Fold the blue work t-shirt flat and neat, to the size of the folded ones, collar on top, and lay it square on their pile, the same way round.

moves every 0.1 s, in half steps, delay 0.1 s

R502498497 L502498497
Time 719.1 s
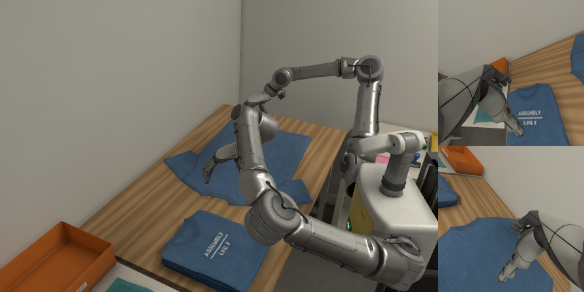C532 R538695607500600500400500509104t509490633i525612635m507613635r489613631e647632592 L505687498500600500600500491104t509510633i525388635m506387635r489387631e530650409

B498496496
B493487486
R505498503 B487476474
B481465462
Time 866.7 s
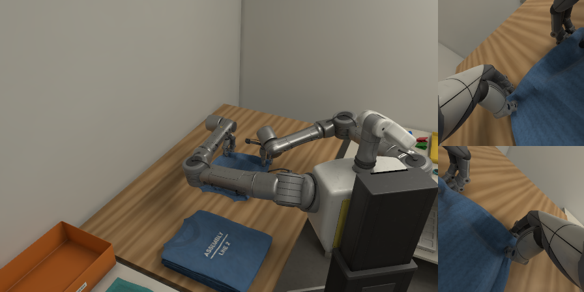C532 R555763625497600492532508594017t517538632i525571635m507572636r489570631e637697603 L510763647495600492443491418015t517461632i525430635m507429634r489431631e478716546

R500504491t499500501i499497499m500497499r500496500 L498506495t501486496i499510497m500506499r500503500
R500504491t500510498i499492498m500495498r500495500 L498504495t501485495i499511497m500507498
R499506493t501518494i499487496m500493497r500496500 L497504494t501485495i499511497r500503499
R499504493t501516494r500497500 L497506494t501486495i499512497m499507498r500504499
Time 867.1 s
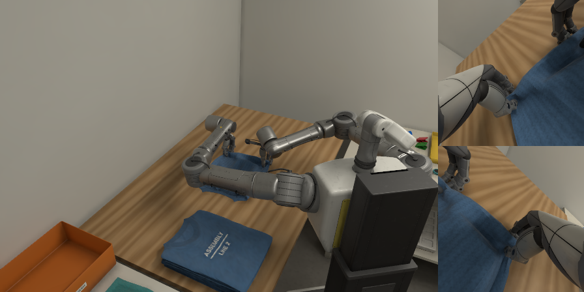C532 R555763624497600492532508594011t517540632i524568635m507568634r489567631e637697603 L510763646495600492443491418010t517458631i525432635m507432635r488433632e477715545

R498504495t501514495i499490497m500495499r500498500 L498506495t501486495
R500506496t500513495r500498500 L498506495t501486495m500507498
R501504494t500513495m499495499 L497506494t501485495i498512496r500503500
R499504493t500513495i499490497r500498500 L497506494t501485494i498513496m500507498
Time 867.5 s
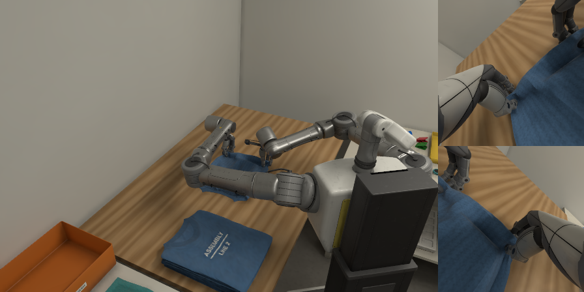C532 R554763623497600492532508594005t518544631i525566634m507566634r489564631e637697603 L510763645495600493443491418009t517458632i525432635m506433635r488434631e477715545

R499506493t500513495m500494498 L497506494t501484494r500503500
R499506493t500513495i498489497m500494498 L497506494t501484494
R499504493t500513495r500499500 L497506494t501484494
R499504493t500513495i498488496 L497504494t501484494m500507497r500503499
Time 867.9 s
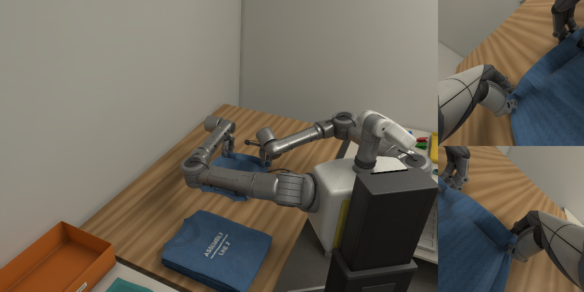C532 R554763622497600493532508594005t518545631i524566635m507566634r489563631e636697603 L509763645495600493443491418008t517457632i525432635m507433635r488436632e476715544

R499506493t501514495m500494498 L497504494t501484494
Rt501514495r500499500 Lt501484494
R501506494t501514495i499488496 L497506496t501484494i499514496
Rt501514495i499487496m500493498 L499506497t501484494
